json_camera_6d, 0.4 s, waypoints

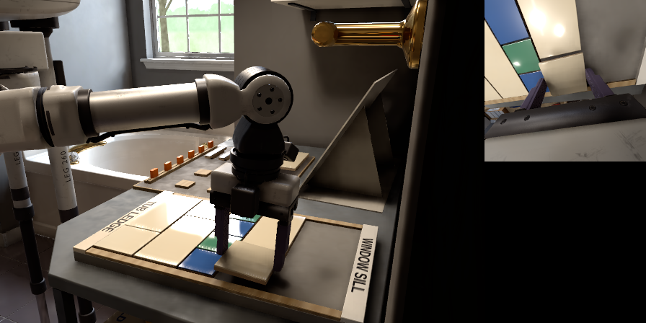R 11 130 539, -6 94 33, 92 17 -34, 75. Base. Camera 339, 0 -95 -30
{"arm": {"position": [0.011, 0.130, 0.539], "rotation": [0.381, -0.282, 0.880, 0.923, 0.173, -0.344], "gripper": 0.075}, "base": [0.000, 0.000, 0.000]}

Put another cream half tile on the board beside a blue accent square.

{"arm": {"position": [0.011, 0.138, 0.543], "rotation": [0.381, -0.282, 0.880, 0.923, 0.173, -0.344], "gripper": 0.065}, "base": [0.000, 0.000, 0.000]}
